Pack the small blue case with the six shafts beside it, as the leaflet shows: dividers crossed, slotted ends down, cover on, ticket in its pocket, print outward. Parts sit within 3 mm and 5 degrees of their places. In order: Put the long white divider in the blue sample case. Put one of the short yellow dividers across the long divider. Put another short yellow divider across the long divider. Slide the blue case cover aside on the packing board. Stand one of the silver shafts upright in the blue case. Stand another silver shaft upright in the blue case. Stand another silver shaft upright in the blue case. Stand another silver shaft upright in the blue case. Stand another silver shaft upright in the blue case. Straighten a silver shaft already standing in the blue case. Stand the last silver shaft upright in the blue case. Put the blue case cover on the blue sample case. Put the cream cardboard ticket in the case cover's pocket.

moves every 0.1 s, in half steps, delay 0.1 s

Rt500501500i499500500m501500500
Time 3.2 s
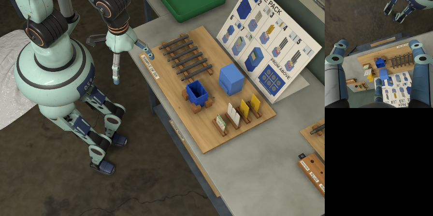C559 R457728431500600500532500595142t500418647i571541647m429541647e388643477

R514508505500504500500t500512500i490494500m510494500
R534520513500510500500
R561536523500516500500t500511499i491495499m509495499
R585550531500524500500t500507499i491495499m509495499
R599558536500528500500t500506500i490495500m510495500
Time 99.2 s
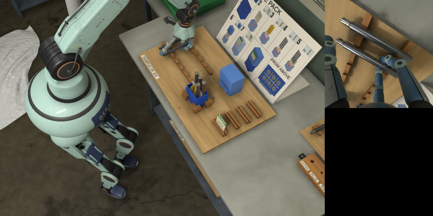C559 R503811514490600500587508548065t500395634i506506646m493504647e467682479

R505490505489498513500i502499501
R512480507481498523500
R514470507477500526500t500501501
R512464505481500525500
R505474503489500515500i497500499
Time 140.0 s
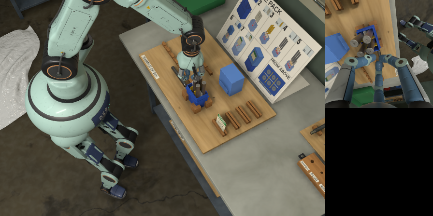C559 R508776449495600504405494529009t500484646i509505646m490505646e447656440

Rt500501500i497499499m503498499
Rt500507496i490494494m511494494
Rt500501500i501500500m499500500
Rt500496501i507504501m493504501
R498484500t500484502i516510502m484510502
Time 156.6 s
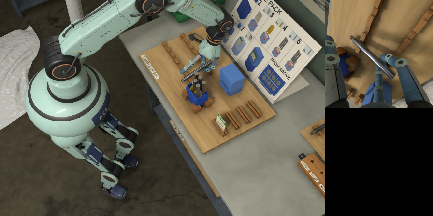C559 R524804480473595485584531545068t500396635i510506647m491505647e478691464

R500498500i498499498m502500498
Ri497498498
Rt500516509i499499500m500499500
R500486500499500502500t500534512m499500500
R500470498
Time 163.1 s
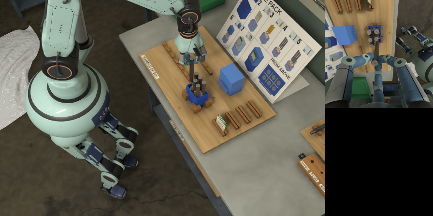C559 R508753448502600503400501510009t500478646i506502644m492502645e432648439

R498514500
R498518500i490491493
R500520500
R500522500
R500524500
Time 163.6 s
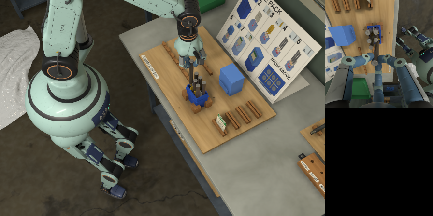C559 R508757449501600503400501510009t500478646i506502645m492502645e434649440

R502528500
R504536499500500498500
R500556500499500496500
R494570501501500494500
R492562502
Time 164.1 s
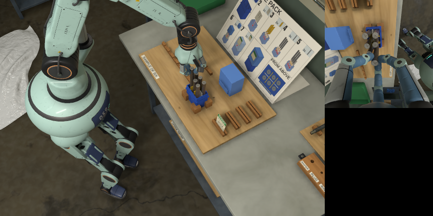C559 R508769449503600503400503509009t500478646i506502645m492502645e439651440

R492546500499500496500t500517491i491492493m511486490
R496522499
R498506500
hold
hold
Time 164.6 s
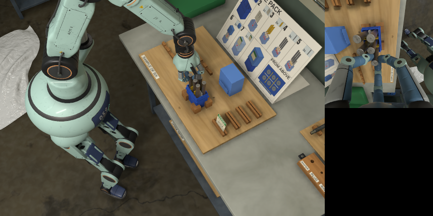C559 R507778449505600503401505509009t500478646i506502645m491502645e444653440

Ri492492494
hold
hold
R500506500
R498510499500498502500
R498508499
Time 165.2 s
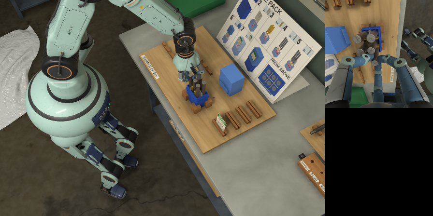C559 R507778449505600503401505509009t500478646i506501645m491502645e444654440

hold
hold
Rt500498499i504503500m497501499
Rt500492500m496502500
Rt500492499i504503500
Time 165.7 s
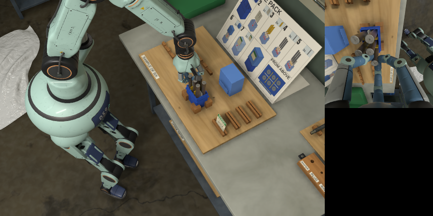C559 R507779449504600503400504509010t500477646i507502645m491502645e445654440

Rt500492500i505502500m496502500
Rt500499500i505503500m496503499
Rt500503501i506504501m496504500
Rt500505501i507505502m494505501
hold
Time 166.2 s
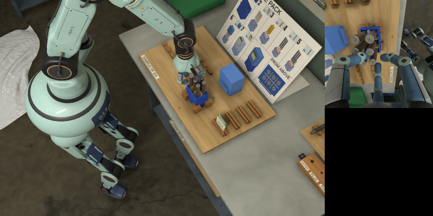C559 R507779449504600503400504509024t500470646i514506645m486506644e445654440

Rm497502501
hold
hold
R500484500
R502464500
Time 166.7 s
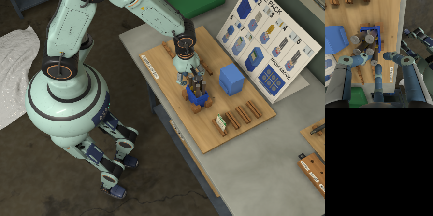C559 R507779449504600503400504509029t500474646i519509646m481509645e445654440

R506442499
R511430495499500502500m500501501
R522422491497500505500i500501500
R530426489496500507500m501501501
R528444489
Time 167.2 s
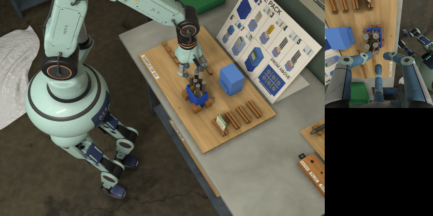C559 R509763447503600502400503509030t500474646i519510646m481510646e438651440

R519466492497502505500
R507484496
R502494500
hold
hold
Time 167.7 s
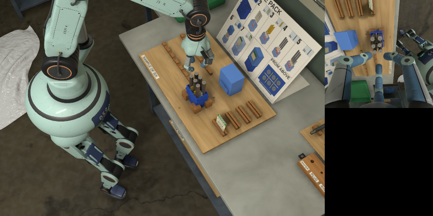C559 R513754446500600500400500510030t500474646i519510646m482510647e438651440

hold
R514508505500510500500t500490500i513508500m487508500
R532518513500522500500t500478500i523514500m477514500
R555528522500538500500t500472500i528517500m471517500
R570540529500552500500
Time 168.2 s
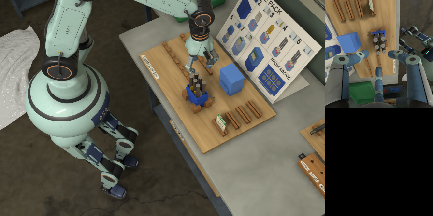C559 R518757447500600500402500521061t500459647i533519647m468519647e441652440

R577546531500556498500
R582552532500558498500
R580558533500558498500
R577564531500558498500i501500500
R570564529501552498500
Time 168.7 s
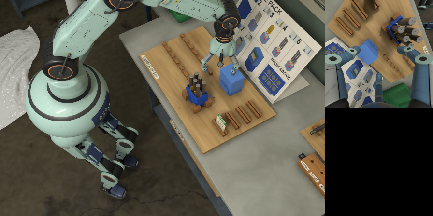C559 R539771456499600499427500568096t500444646i548528646m452528647e462666445

R561560525501544498500
R543544517499532496500
R527530510500522498500
R514514505
hold
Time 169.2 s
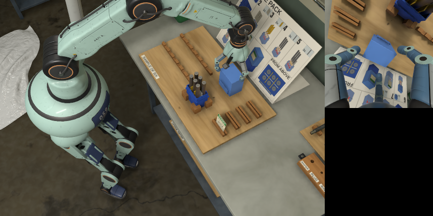C559 R552783461499600499452500588096t500444646i548528646m452528647e475682449

R500500500500500498500
hold
hold
R502524500t500502500i497498500m502499500
R504546499500500502500t500507500i491495500m508495500
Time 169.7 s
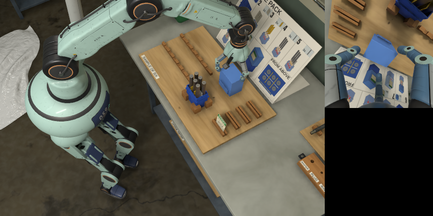C559 R552783461500600499452501588096t500444646i548528646m452528647e476682449

R502552500t500502500i497498500m502498500
R500544500t500507500i491495500m509494500
R500524498t500499500i502501500m499501500
Rm499501500
R500500500
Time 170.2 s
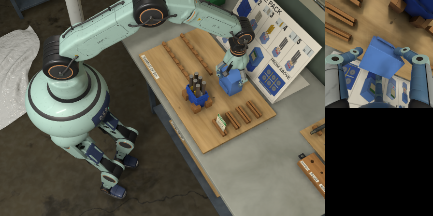C559 R552794461499600499452500588082t500450647i542524646m458524647e479688449

Rt500499500
Rt500505500i496497500m504498500
Ri496497500
Rt500505500i495498500
Rt500505500i495498500m504497500
Rt500505500i496498500m504497500
